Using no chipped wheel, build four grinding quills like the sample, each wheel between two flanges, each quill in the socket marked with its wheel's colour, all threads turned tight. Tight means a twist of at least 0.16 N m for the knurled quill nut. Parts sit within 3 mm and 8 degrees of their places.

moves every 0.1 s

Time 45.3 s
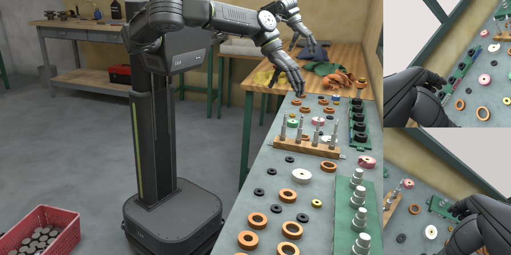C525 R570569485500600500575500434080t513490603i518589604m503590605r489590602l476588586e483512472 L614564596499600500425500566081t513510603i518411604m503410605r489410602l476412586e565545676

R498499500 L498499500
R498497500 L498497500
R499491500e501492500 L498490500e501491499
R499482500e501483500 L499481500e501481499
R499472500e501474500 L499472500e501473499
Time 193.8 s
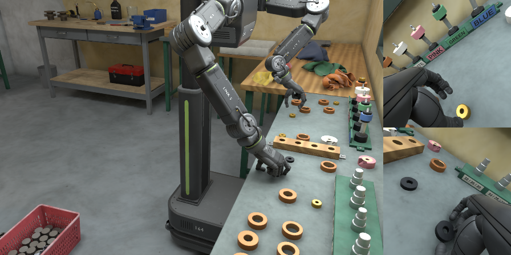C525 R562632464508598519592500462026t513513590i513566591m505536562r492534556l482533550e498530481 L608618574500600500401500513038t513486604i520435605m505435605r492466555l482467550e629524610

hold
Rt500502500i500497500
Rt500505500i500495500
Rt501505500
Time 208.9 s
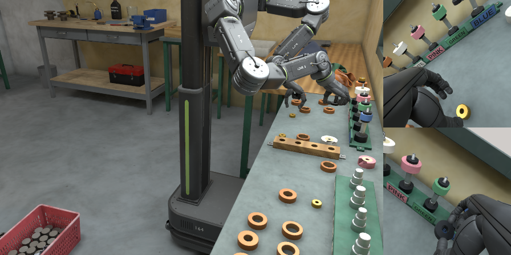C525 R635602536506598520596500471015t514519590i514557591m505537556r492535550l482534545e546562493 L608618574500600500401500513038t513486604i520435605m505435605r492466555l482467550e629524609

R551483551500497500500t500502499
R551484551t500503499i501496498m500500499l501501500
R551485551499497500500i501495498r500500499l501501499
R551486552t500504499i501494498m500500498l500501498
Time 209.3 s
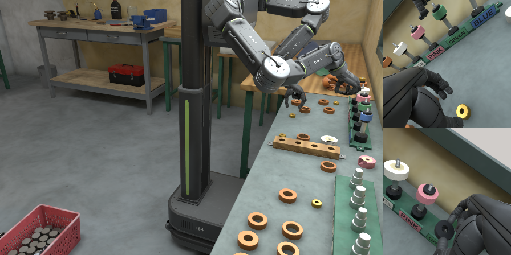C525 R651597552505598520596501473014t514520590i514557592m505537556r492535550l482534545e565563506 L608618574500600500401500513038t513486604i520435605m505435605r492466555l482467550e628524609

R551487552500497499500m500500498r500501498e553488548
R551491552e550485551
R550494551500498499500m500501498r499501498l500501499
R549498550500498499500
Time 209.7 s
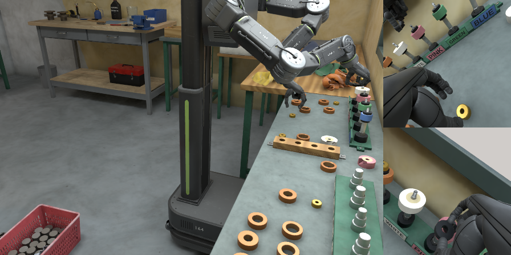C525 R668594569504598520597501476014t514520591i514557592m505537554r492536548l482535544e581559522 L608618574500600500401500513038t513486604i520435605m505435605r492466555l482467550e628524609

R546500547500498499500e538476556
R538501539500498499500e532473548
R529501529e525473537
R517500517
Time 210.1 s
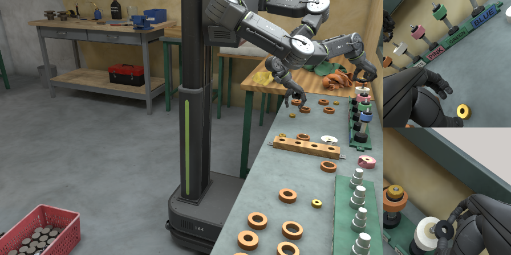C525 R681595582504598520598501479015t514520591i514557592m505538553r491536547l481535543e591552538 L608618574500600500401500513038t513486604i520435605m505435605r492466555l482467550e628524609

hold
hold
Rt500502499i501495499
Rt500501499i500497499m500499502r500499501l501499501
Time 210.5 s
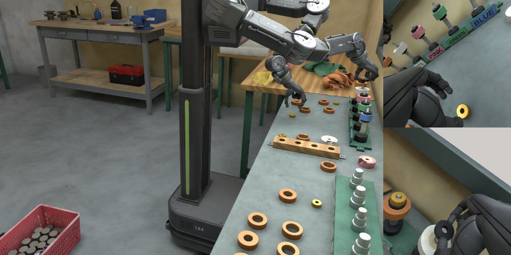C525 R683595584504598520598500478015t514520591i514557592m505538553r491536547l481535543e593549541 L608618574500600500401500513038t513486604i520435605m505435605r492466555l482467550e628524609

Rm500499503r500499502l501499502
Rr500499503
Ri501496498m500500502l500499502
R499499499
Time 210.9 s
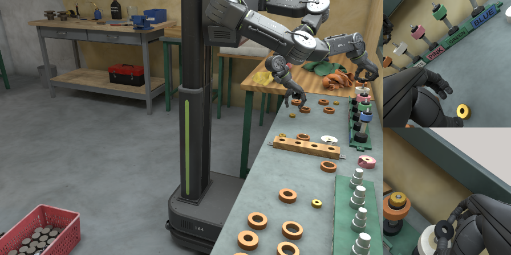C525 R683595584505598520598500478015t514520591i514557592m505537556r491535550l482534545e593549541 L608618574500600500401500513038t513486604i520435605m505435605r492466555l482467550e628524609

R499499498
hold
hold
hold
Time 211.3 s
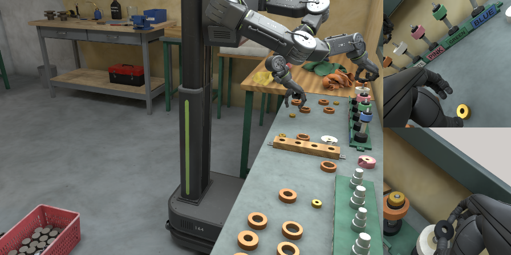C525 R683595584505598520598500478015t514520591i514557592m505537556r491535550l482534546e593549540 L608618574500600500401500513038t513486604i520435605m505435605r492466555l482467550e628524609

R498504500500500499500
R498509499e500500499
R498512499e500500499
R499511499500500499500e501498499
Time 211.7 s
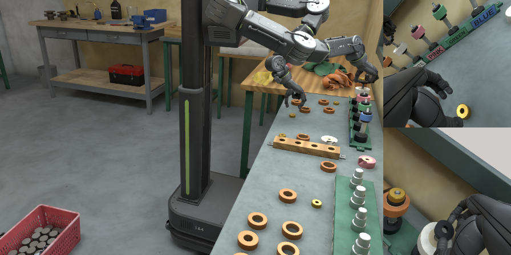C525 R683597583505598520598499478015t514520591i514557592m505537556r491535550l482534546e593550540 L608618574500600500401500513038t513486604i520435605m505435605r492466555l482467550e628524609

R499511500e501498501
R498512500e501498502
R498513500e501498503
R498512500e501499503
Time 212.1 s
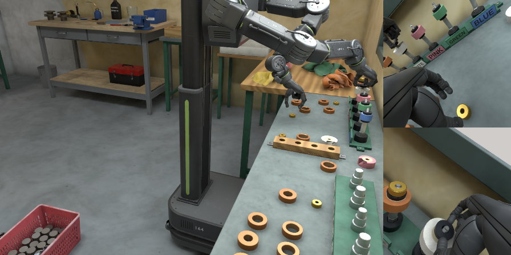C525 R683602583506598520598499478015t514520591i514557592m505537556r491535550l482534546e593549540 L608618574500600500401500513038t513486604i520435605m505435605r492466555l482467550e628524609

R499509500
hold
R499501500
hold
hold
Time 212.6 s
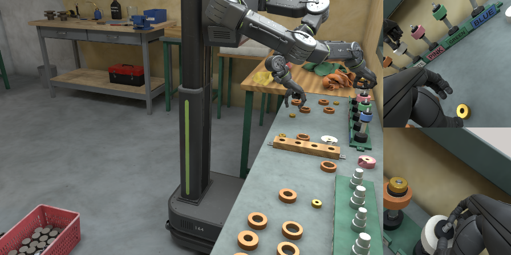C525 R683603583506598520598499478015t514520590i514557592m505537556r491535550l482534546e593549540 L608618574500600500401500513038t513486604i520435605m505435605r492466555l482467550e628524609

Rt500501500i500498500 L501507501
Rt500500501i500499500e502496501 L502515502e502515505
Rt500499500i500501500 L502522502e501521506
R499500500t500498500i500502500e503493499 L501523502e501525508
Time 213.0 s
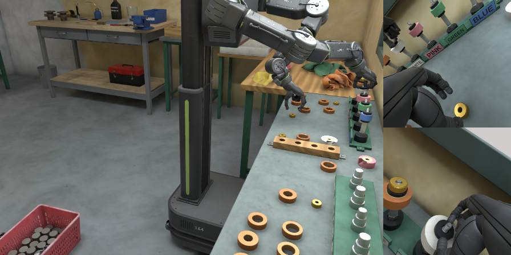C525 R683603583506598521598499478015t514520591i514558592m505537556r491535550l482534546e593548540 L609622575500600500401500513038t513486604i520435605m505435605r492466555l482467550e629527610

R499496500t500497500i500502499 L500521501
R499490500t499496501i499503500 L500518501
R499480500t497492501i499508500m500500502r500500502l500500501
R498472501t499495500i499507500m500500504r500499503e504484491 L499506501
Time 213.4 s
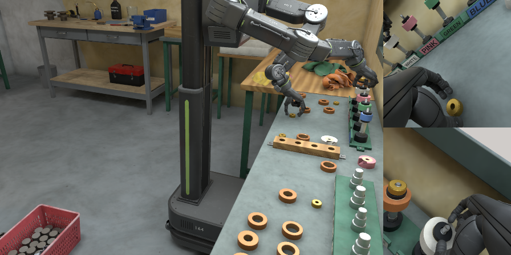C525 R683601583506598520598499478022t513515591i514562592m505537557r491535551l481534546e594546539 L609628575500600500401500513038t513486604i520435605m505435605r492466555l482467550e628533611

R498469500i500504500m500500505r500499504l500500501e506479490
R498472500i500501500l501500501e505479491
R498481500t500501500m500500502l501500501e504486496
Rr500500501l500500501e502493499
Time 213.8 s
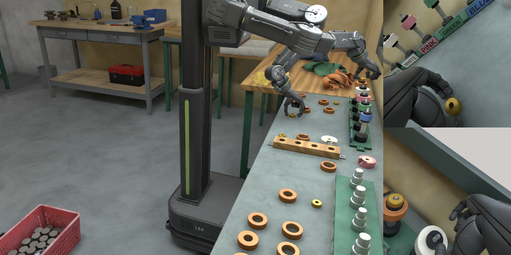C525 R683592583506598520598498478027t513512591i513566592m505537561r491534554l482534548e595541536 L609629575500600500401500513038t513486604i520435605m505435605r492466555l482467550e628534612

R499495500m500500501l500500501
Rr500500501l500500501
hold
Rl501500501
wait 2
Rl500499501 L499500500
L498500499
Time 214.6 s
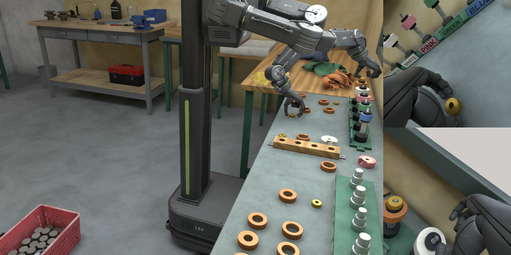C525 R683591583506598520598499478026t513513591i513566592m505537562r491534556l482533549e595540535 L609629575500600500401500513038t513486604i520435605m505435605r492466555l482467550e628534611

hold
hold
hold
hold
Lt500494500i500506500m500506500
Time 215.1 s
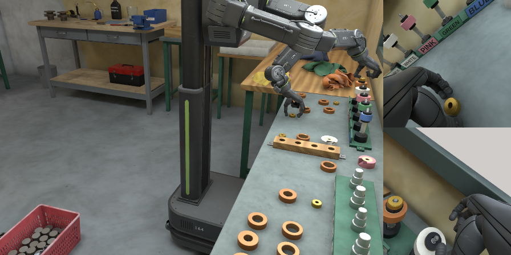C525 R683591583506598520598499478026t513513591i513566592m505537562r491534556l482533550e596540535 L609629575500600500401500513038t513486604i520435605m505435605r492466555l482467550e628534611

Lt500489500i500511500m500511500
Lt500496500i500502500m500501500
Lt501491498i499504499m500504499r500500498l501500498
Lt500498500i500504500m500504500r499500500l501500500
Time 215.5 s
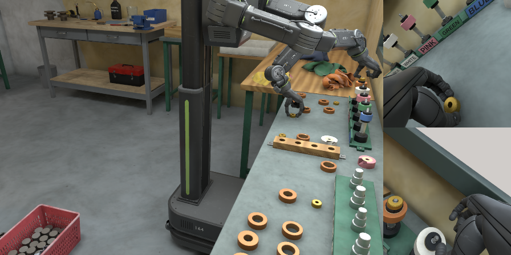C525 R683591583506598520598499478026t513513591i513566592m505537562r491534556l482533550e596540535 L609629575500600500401500513023t513477604i520442605m505442605r492466555l482467550e628534611

Lt500497500i500505500m500505500r500500501
Lt500501500i500499500m500500499r500500501
Lt501492498i500501499m500501498r500500499l500500499
Lt501485496i499504499m500504498r500500497l500500498
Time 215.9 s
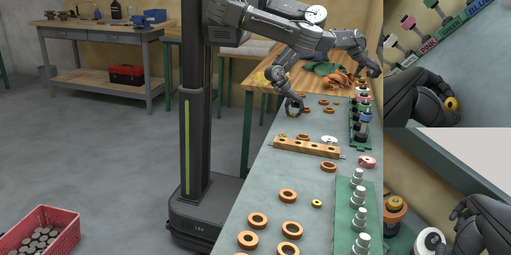C525 R683591583506598520598499478026t513513591i513566592m505537562r491534556l482533550e596540535 L609629575500600500401500513021t513477604i520443605m505443605r492466555l482467550e628534611

Lt501483495i499507498m500507498
R496499496 Lt501486496i499508498r500500498l501500498
R490499487499502500500 Lt501485495i499510497m499510497r500500498l501500498
R481499474499505500500 Lr500500498
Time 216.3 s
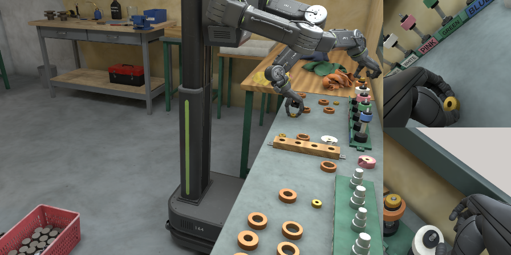C525 R682591581506598520597499477026t513513591i513566592m505537562r491534556l482533550e595540534 L609629575500600500401500513019t513475604i520444605m505443605r492466552l483467547e628534611

R472499460498509501500 Lr500500498l500500498
R465499448498511501500
R460498441498512501500e472501445 Li499508498m501508497r500500498l500500498
R458498437498513501500e468500445
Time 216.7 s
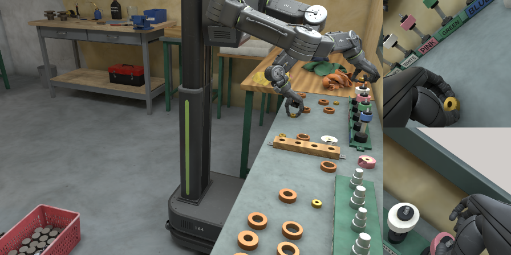C525 R672591565508598517594498466026t513513591i513566592m505537562r491534556l482533550e589541519 L609629575500600500401500513019t513475604i520445605m505444605r492467550l482467545e628534611

R457499436498513501500e465498447
R457501436498514502500e462498451 L500495501i498508498r500499498l500499498
R457501436498513502500e460497455 L500489501
R457502436498513502500e459496459 L507480499
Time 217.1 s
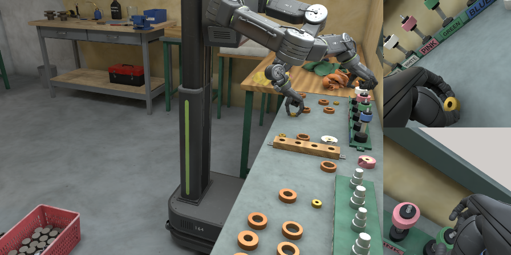C525 R659592544509599514588498453026t513513591i513566592m505537562r491534556l482533550e577541502 L609627575500600500401500513019t513476604i520445605m506444605r492466548l482466543e628533611

R456503437498514502500e457496462 L519472497e513477515
R456505437498514502500e456496466 L533465494500497500500
R457507437497514503500e455496469 L545461491500493500500t502484495r500499499l500499500
R458508437497513503500e454495472 L553459489500487500500e512462518
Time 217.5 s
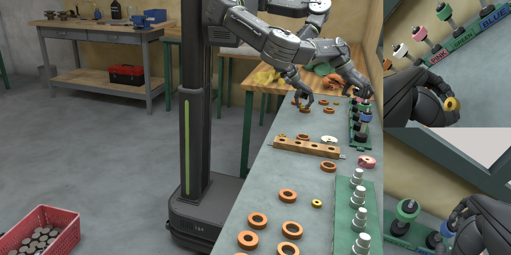C525 R646593524509599510580499441026t513513591i513566592m505537562r491534556l482533550e563540490 L619617573500600500400500509019t513476604i520445605m506444605r492465547l482466543e632525616

R458509437498513503500e454494475 L556460488500482500500e508464514
R458510437498513502500e453494478 L556461488499478500500e506470510
R458511437498513502500e455494482 L555463488499475500500
R458512438498513502500e456493485 L555466489500474500500
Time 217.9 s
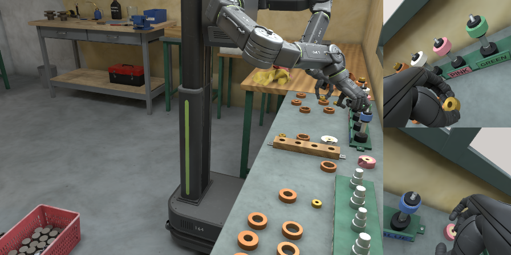C525 R634597503508599507571499430026t513513591i513566592m505537562r491534556l482533550e549538482 L637605569499600500401499485019t513476604i520445605m506444605r492465547l482465543e634515620

R458513438498514502500e459492488 L555468489500474500500e496482496
R458513438498514502500 L555470489500474500500e495485492
R458513438498514502500 L555471489500474499500e493489488
R459514438498513503500 L554475489500474499500e492499483
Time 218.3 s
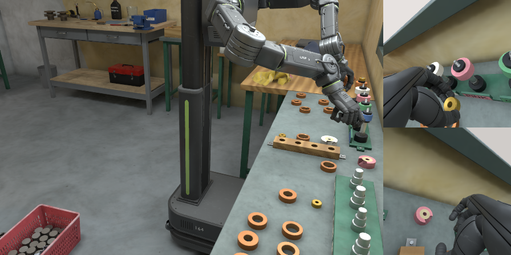C525 R621601483507600505560499420026t513513591i513566592m505537562r491534556l482533550e535535478 L655595565499600500409499458019t513476604i520445605m506444605r492465547l482465543e633510619

R459515439498513503500 L554480489500474499500e490508478
R459515439499513503500 L550487490500476500500e488515475
R459516439499513502500 L543492492500480500500e487519474
R458516438499513502500 L530496495500485500500e487515479
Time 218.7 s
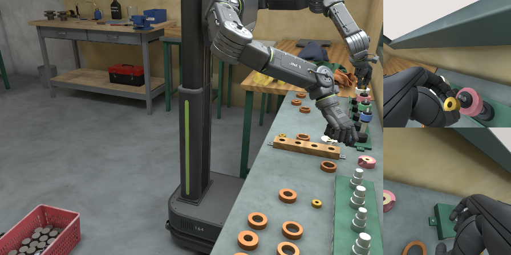C525 R609607463505600503548500412026t513513591i513566592m505537562r491534556l482533550e526533477 L670591562499600500423499436019t513476604i520445605m506444605r492465547l482465543e630513612

R458516439498513502500 L517498498
R459516439498513502500
R459517439498513503500
R460517440499513503500
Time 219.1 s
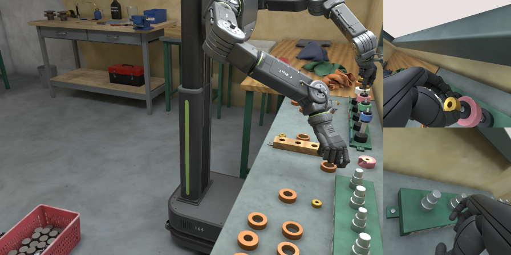C525 R596612443503600501535500406026t513513591i513566592m505537562r491534556l482533550e521532477 L673591561499600500427499432019t513476604i520445605m506444605r492465547l482465543e629515609

R461518442499513503500 L500499502500500499500
R465515448499511502500
R471512459499509501500
R480507472499506501500
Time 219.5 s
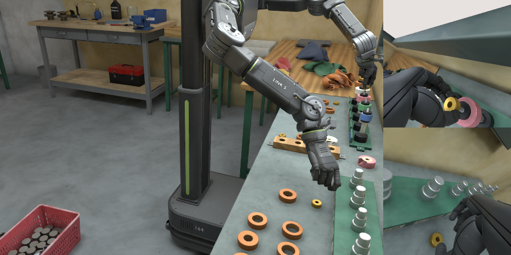C525 R586617427500600501524501403026t513513591i513566592m505537562r491534556l482533550e521534477 L673591561500600500427500432019t513476604i520445605m506444605r492465547l482465543e629515609

R489504485
hold
hold
hold
hold
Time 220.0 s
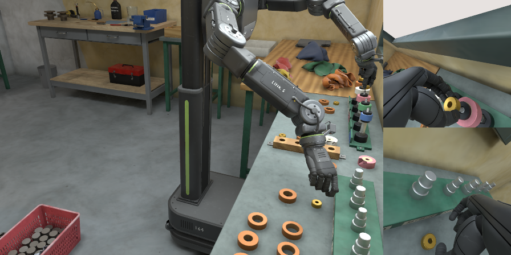C525 R584618424500600500522500403026t513513591i513566592m505537562r491534556l482533550e521535478 L673591561500600500427500432019t513476604i520445605m506444605r492465547l482465543e629515609

hold
hold
R500498503 L499499502
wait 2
R500498502
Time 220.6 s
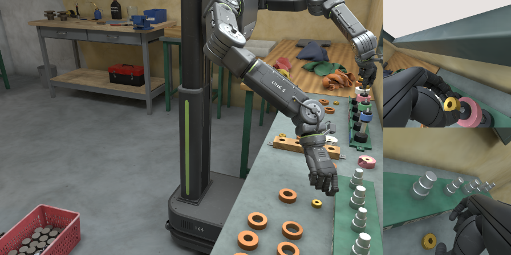C525 R584618424500600500522500403026t513513591i513566592m505537562r491534556l482533550e521535477 L673591561500600500427500432019t513476604i520445605m506444605r492465547l482465543e629515609

L499499502
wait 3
Rt501498502i500503504m500500503
Rt501493509i501510511m499503518
Rt502484513i502518513m499521536
Rt501480510i504519508m500541538
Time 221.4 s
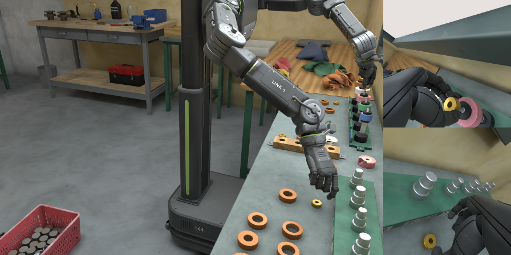C525 R584618424500600500522500403039t514506599i514577603m504539580r491534556l482533550e521535477 L673591561500600500427500432019t513476604i520445605m506444605r492465547l482465543e629515609

Rt501483504i505509503m501549525
Rt498491500i505504499
Rm501518500
hold
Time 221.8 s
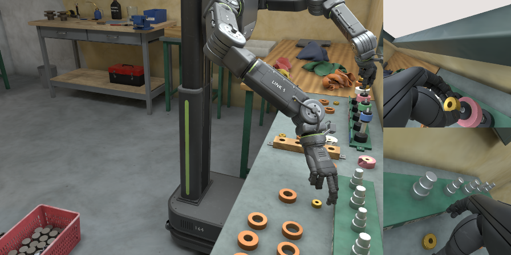C525 R584618424500600500522500403080t513490603i519588605m505587606r491534556l482533550e521535477 L673591561500600500427500432019t513476604i520445605m506444605r492465547l482465543e629515609

Rt499503501i500495501m500498500
Rt500508501i500489501m500491500 L500503502
R499499501500501500500t500511501i500485501m500487500 L500507502t501483495i499507498m499507498r499499500
Rt500512500i500487500m500488500 L500510502
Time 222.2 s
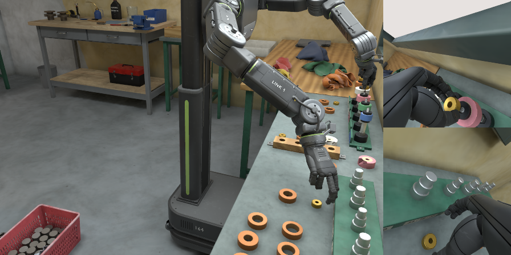C525 R584618424500600500522500402070t513497605i520578605m505581605r491534556l482533550e521535477 L673592561500600500427500432019t513476604i520445605m506444605r492465547l482465543e629515609

Rt500511500i500488500m500488500 L500510501
Rt500511500i500495500m500488500 L499510501
Rt500507500i500495500m500495500 L498510501e499515498
Rt500505500i500497500m500495500 L498509502500503500500e502513502
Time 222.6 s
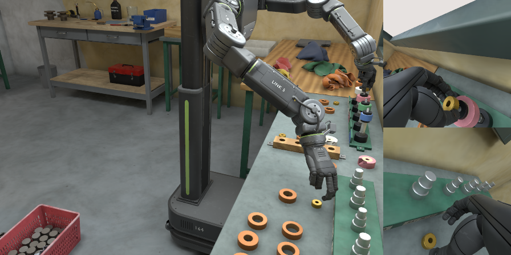C525 R584618424500600500522500402046t513509605i520568605m505567605r491534556l482533550e521535478 L674594561500600500427500432019t513475604i520444605m505443605r491464547l482465543e628518608

Rt500504500 L499508502500507500500e504509506
L499506502499515501500e510505514
Rt500509499i500496499m500495499r500500498l501501499 L499505501499525500500
Rt500501500i500499500m500499500r501500500l501500500 L499503501499540500500
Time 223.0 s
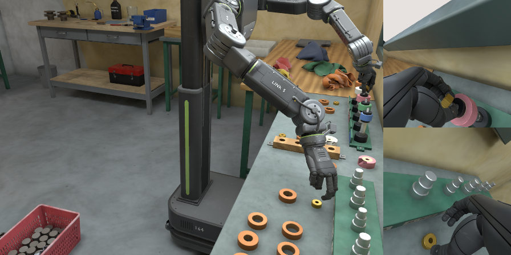C525 R584619424500600500522500402038t513514605i520565605m505565605r491534555l482533550e522535478 L674596561500600500418500442004t514465601i519449604m505448604r491464547l482465543e631519613

L498498501499554500500i499506499m500506498e522490545
Rr500500501e503499500 L497498503499564500500e524502560
Ri500501500m500501500 L498497503499569499500i500504499e522507565
L499497503499571499500t499496499i500503499m500503499
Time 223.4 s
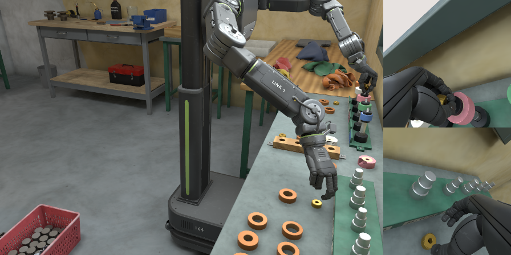C525 R584618424500600500522500402038t513514605i520564605m505564605r492534556l483533550e521534477 L673597561499600500400499500000t515463601i519452604m505452603r491464547l482465543e637518629

R500499502 L499497502499571499500t498500501i500501500m500501501
Re502502500 L498498502499570499500t498502501e507493537
R499499501 L498498502499567500500t498503501i500500501
L499498503498559499500t499503501m501499501r500500501l501501501e502501520
